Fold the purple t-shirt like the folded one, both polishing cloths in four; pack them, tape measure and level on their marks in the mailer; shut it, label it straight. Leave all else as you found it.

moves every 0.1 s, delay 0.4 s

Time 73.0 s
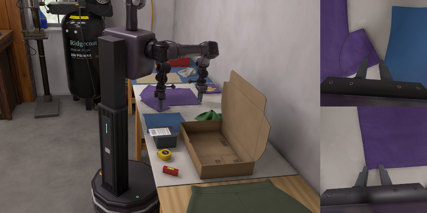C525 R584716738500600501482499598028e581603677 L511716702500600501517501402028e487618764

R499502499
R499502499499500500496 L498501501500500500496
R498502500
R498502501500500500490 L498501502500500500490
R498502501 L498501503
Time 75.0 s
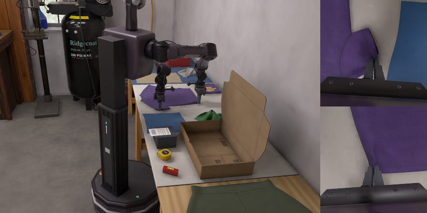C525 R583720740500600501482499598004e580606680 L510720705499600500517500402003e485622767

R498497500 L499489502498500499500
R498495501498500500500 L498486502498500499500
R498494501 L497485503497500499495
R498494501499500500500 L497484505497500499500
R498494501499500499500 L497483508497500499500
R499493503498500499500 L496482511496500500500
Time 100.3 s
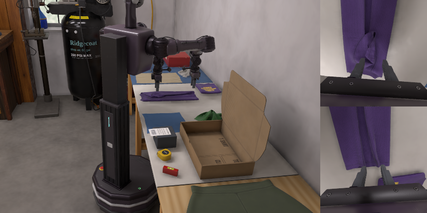C525 R574702776499600508482491598036e580600703 L504700751499600508517508402044e467601799

L498500501
R498500500 L498500500
R498500500
hold
hold
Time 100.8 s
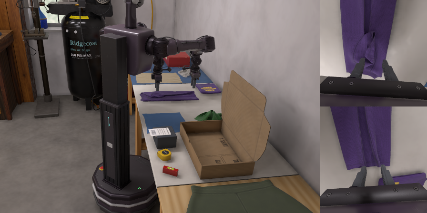C525 R574702776499600509482491598036e580600703 L504700751498600509517509402044e467601799

R498500502499500500494 L498502503499500500492
R498502504497500499487 L497504506497500499484
R498506508496500499500 L497507511496500499500
R497509511496500499481 L496510516496500499481
R497511513496500499500 L496513518496500499500e483504513
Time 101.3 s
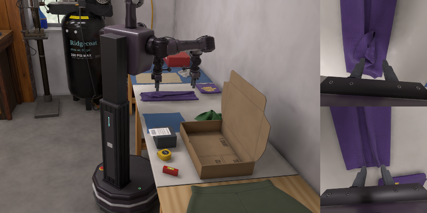C525 R574702777498600508482492598036e580600704 L504700751498600508517508402044e467601800

R497512514497500499488 L496514519496500499492e483503512
R497512513497500499500 L496514518496500499500
R497513510496500499497 L496514516497500499495
R498511508496500499500 L497514512497500499500
R498511505497500499500 L498512507497500499500
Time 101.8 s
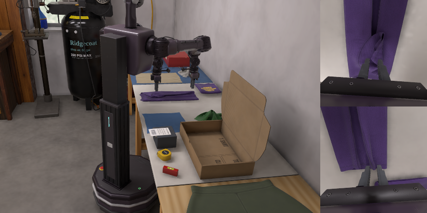C525 R574708783500600501482499598010e574604717 L503706760499600500517500402012e458603807

R498510502 L498511503498500499500
R499509499 L498510500
R500509499500500499500 L499509499
R500509499 L500509499
R499507499 L500507500
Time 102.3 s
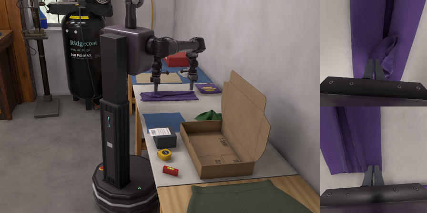C525 R573715787500600494482506598004e568609726 L502714766501600494517494402005e453607810

R498504500 L499504499
L498502499
R499500499
hold
hold
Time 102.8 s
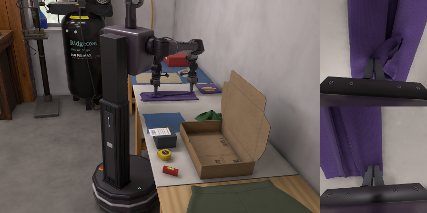C525 R573719787501600494482506598004e567611727 L502718766501600494517494402005e453610810

R499500498500500500506 L500501497499500500510
R499499496500500500512 L500500495499500500520
R500499495 L500500493500500500500
R500500495500500500518 L500500493500500500529
R500500496 L500500494
R500499496500500500506 L500501494500500500513
